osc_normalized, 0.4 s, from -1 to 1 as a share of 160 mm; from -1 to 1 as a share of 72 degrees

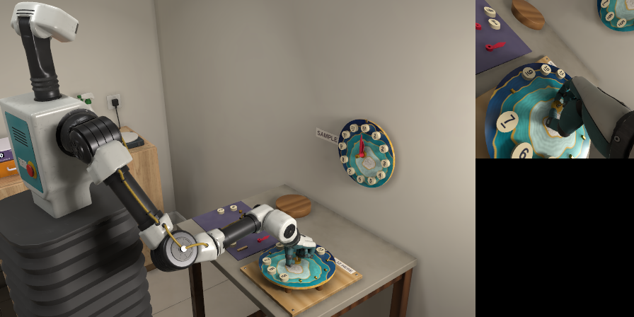R 470 -454 841, -1 1 -100, 100 2 0, 8, tips 18 31 106, 18 62 107, 6 45 62, -10 43 56, -22 41 51. Base. Camera -479 -1153 1729, 65 64 -41, 69 -72 -4

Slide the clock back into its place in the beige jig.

[-0.010, -0.053, 0.000, -0.003, -0.001, 0.053, 1.00, 0.000, 0.000, 0.000, 0.000, 0.000, 0.000, 0.000, 0.000, 0.000, 0.000, 0.000, 0.000, 0.000, 0.000, 0.000, 0.000, 0.000, 0.000]
